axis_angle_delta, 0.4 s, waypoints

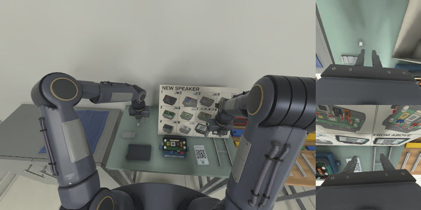R 426 -272 72, 0 0 -100, 10 -99 0, 69. L 495 134 63, -1 0 -100, -3 -100 0, 21. Base. Camera 53 6 695, 68 4 -74, 7 -100 0

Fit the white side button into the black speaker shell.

right position: 0.0 -0.1 -0.1
left position: 1.9 2.7 -2.2; rotation: 0.01 -0.13 -0.99 3.3
base: 0.0 0.0 0.0
